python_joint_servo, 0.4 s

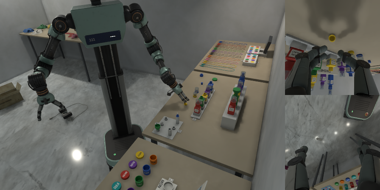R joints 0 37 109 39 -105 -90, 410 -386 222, 0 0 -100, -21 98 0, 126, tips 0 -75 146, 12 74 147, -12 74 147. L joints -18 23 94 -13 -74 2, 328 499 63, 10 56 -82, -99 16 0, 27, tips 0 23 146, 12 -21 146, -12 -22 147. Torso joints 901. Base. Camera 1419 -7 897, -82 14 -55, 23 97 -9
right.servo_j([0.003, 0.653, 1.909, 0.679, -1.837, -1.576])
right.gripper.move(0.126)
right.move_thumb(0.000, -0.075, 0.146)
right.move_index(0.012, 0.074, 0.147)
right.move_middle(-0.012, 0.074, 0.147)
left.servo_j([-0.322, 0.408, 1.645, -0.230, -1.283, 0.042])
left.gripper.move(0.027)
left.move_thumb(0.000, 0.023, 0.146)
left.move_index(0.012, -0.021, 0.146)
left.move_middle(-0.012, -0.022, 0.147)
torso.move(0.901)
base.move(0.000, 0.000, 0.000)

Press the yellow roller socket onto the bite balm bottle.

right.servo_j([0.004, 0.651, 1.909, 0.678, -1.838, -1.577])
left.servo_j([-0.239, 0.106, 1.404, -0.927, -1.235, 0.554])
